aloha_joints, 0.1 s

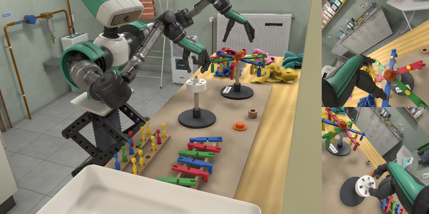R joints 99 38 -57 117 71 -97 52, 475 -53 231, 1 1 -100, 95 32 1, 34, tips 15 22 124, 24 71 125, 6 71 125, -10 41 65, -22 39 59. L joints 117 59 -76 100 75 -92 48, 562 275 266, 0 -1 -100, -98 -18 0, 96, tips 15 12 123, 21 -106 124, 4 -106 125, -13 -107 122, -28 -104 102. Torso joints 193. Base. Camera 851 -1135 640, -40 80 -44, 91 42 -7
[2.050, 1.035, -1.332, 1.742, 1.307, -1.602, 0.836, 1.00, 0.015, 0.012, 0.123, 0.021, -0.106, 0.124, 0.004, -0.106, 0.125, -0.013, -0.107, 0.122, -0.028, -0.104, 0.102, 1.723, 0.663, -1.003, 2.038, 1.231, -1.699, 0.913, 0.36, 0.015, 0.022, 0.124, 0.024, 0.071, 0.125, 0.006, 0.071, 0.125, -0.010, 0.041, 0.065, -0.022, 0.039, 0.059, 0.193, 0.000, 0.000, 0.000]

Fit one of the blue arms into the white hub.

[2.050, 1.035, -1.332, 1.742, 1.307, -1.602, 0.836, 1.00, 0.015, 0.012, 0.123, 0.021, -0.106, 0.124, 0.004, -0.106, 0.125, -0.013, -0.107, 0.122, -0.028, -0.104, 0.102, 1.737, 0.654, -0.996, 2.024, 1.242, -1.710, 0.908, 0.35, 0.015, 0.022, 0.124, 0.024, 0.071, 0.125, 0.006, 0.071, 0.125, -0.010, 0.041, 0.065, -0.021, 0.039, 0.059, 0.193, 0.000, 0.000, 0.000]
